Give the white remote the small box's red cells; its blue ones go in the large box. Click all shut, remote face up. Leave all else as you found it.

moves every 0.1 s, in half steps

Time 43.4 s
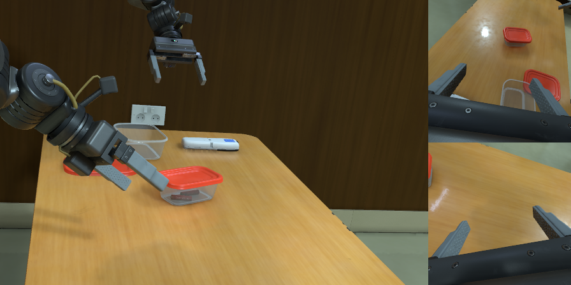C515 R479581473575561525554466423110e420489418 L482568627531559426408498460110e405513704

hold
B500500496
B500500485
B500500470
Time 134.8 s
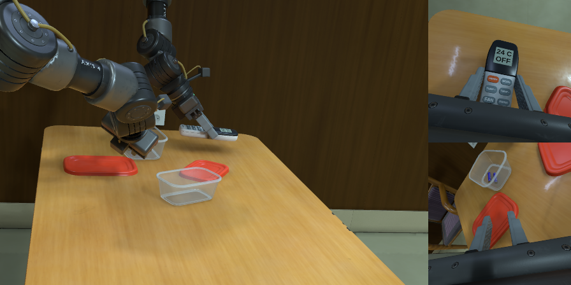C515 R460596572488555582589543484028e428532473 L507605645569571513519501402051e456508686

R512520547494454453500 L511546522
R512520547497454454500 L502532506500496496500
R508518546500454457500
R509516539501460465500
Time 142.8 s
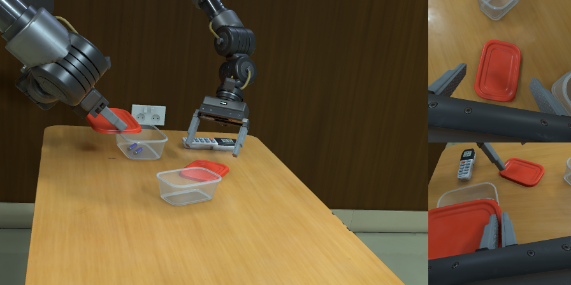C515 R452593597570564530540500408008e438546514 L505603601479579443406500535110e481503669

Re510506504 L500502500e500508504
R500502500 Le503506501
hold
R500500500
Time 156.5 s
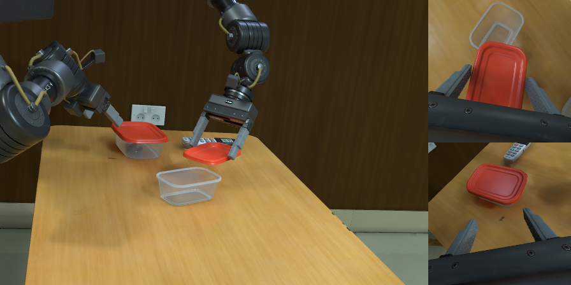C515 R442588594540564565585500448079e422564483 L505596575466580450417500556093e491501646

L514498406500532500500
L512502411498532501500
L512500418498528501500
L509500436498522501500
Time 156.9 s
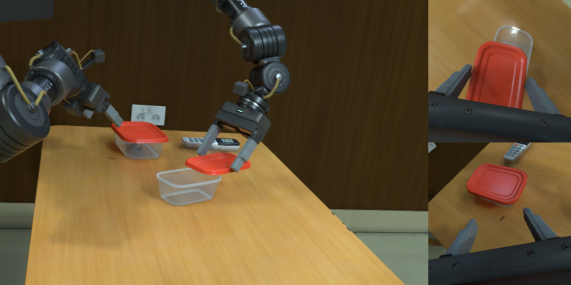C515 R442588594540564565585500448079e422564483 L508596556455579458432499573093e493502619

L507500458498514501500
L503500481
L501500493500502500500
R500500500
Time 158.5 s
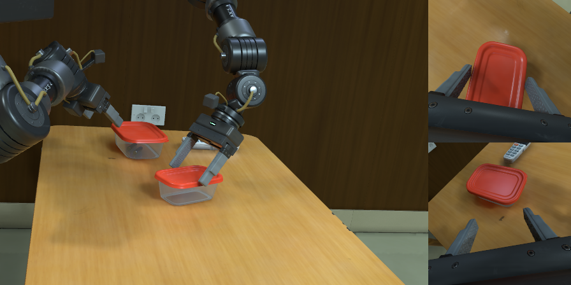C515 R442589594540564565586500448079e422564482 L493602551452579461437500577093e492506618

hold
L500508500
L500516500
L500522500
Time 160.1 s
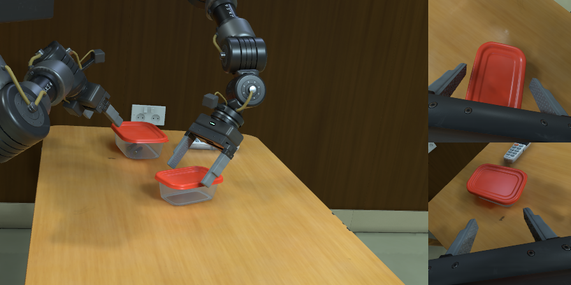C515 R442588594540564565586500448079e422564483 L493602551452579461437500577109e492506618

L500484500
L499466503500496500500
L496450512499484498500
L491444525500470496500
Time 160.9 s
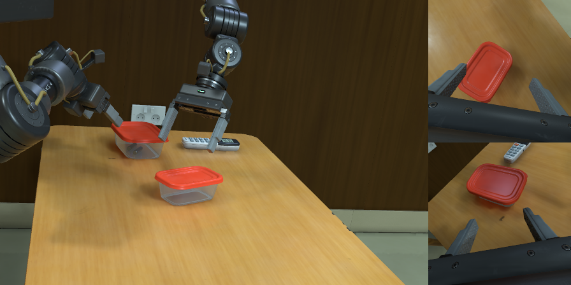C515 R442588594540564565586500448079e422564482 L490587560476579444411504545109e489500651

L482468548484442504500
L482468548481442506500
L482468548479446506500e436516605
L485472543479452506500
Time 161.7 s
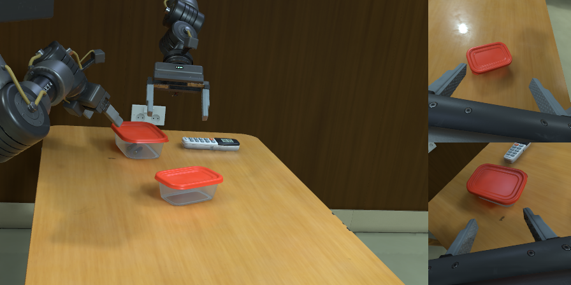C515 R442588594540564565586500448079e422564483 L484577575511564424401500486109e470506685

hold
hold
hold
hold
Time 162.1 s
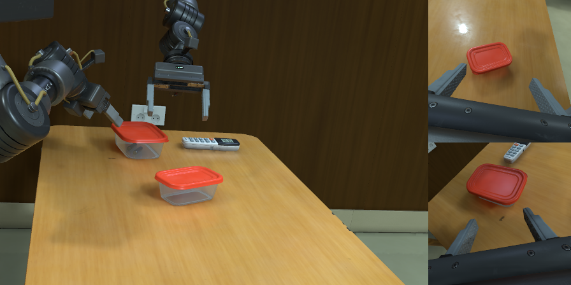C515 R442588594540564565586500448079e422564483 L484577575511564424401499485109e470506685

hold
hold
hold
hold
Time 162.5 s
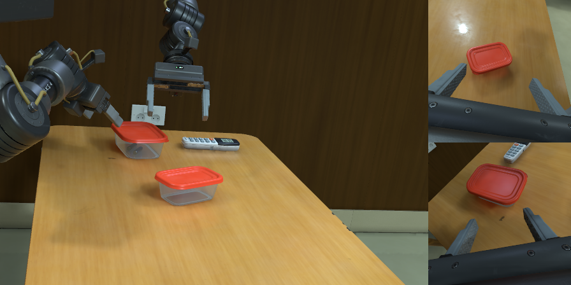C515 R442588594540564565586500448079e422564483 L484577575511564424401499485109e470506685

done
